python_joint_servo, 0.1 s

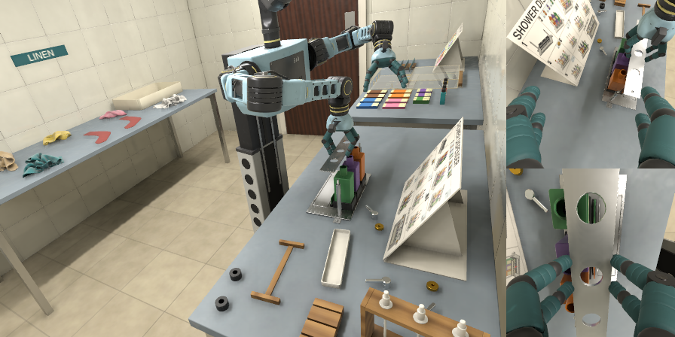R joints 96 30 -105 119 -91 78 74, 355 -54 182, -1 0 -100, -97 -26 1, 42, tips 19 -28 130, 19 30 131, -19 30 131, -19 -28 131. L joints 112 93 -98 137 -70 62 -106, 390 199 340, 33 -55 -77, -86 -51 0, 112, tips 19 66 131, 19 -67 131, -19 -66 131, -19 66 131. Torso joints 761. Base. Camera 911 -934 686, -68 57 -46, 70 69 -17
right.servo_j([1.678, 0.525, -1.824, 2.085, -1.583, 1.356, 1.287])
right.gripper.move(0.042)
right.move_thumb(0.019, -0.028, 0.130)
right.move_index(0.019, 0.030, 0.131)
right.move_middle(-0.019, 0.030, 0.131)
right.move_ring(-0.019, -0.028, 0.131)
left.servo_j([1.948, 1.621, -1.705, 2.391, -1.226, 1.074, -1.854])
left.gripper.move(0.112)
left.move_thumb(0.019, 0.066, 0.131)
left.move_index(0.019, -0.067, 0.131)
left.move_middle(-0.019, -0.066, 0.131)
left.move_ring(-0.019, 0.066, 0.131)
torso.move(0.761)
base.move(0.000, 0.000, 0.000)

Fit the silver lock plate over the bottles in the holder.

right.servo_j([1.655, 0.489, -1.819, 1.962, -1.571, 1.349, 1.200])
right.gripper.move(0.027)
right.move_thumb(0.019, -0.012, 0.126)
right.move_index(0.019, 0.001, 0.121)
right.move_middle(-0.019, 0.003, 0.122)
right.move_ring(-0.019, -0.003, 0.122)
left.servo_j([1.949, 1.622, -1.705, 2.392, -1.225, 1.074, -1.854])
left.gripper.move(0.111)
left.move_ring(-0.019, 0.065, 0.131)
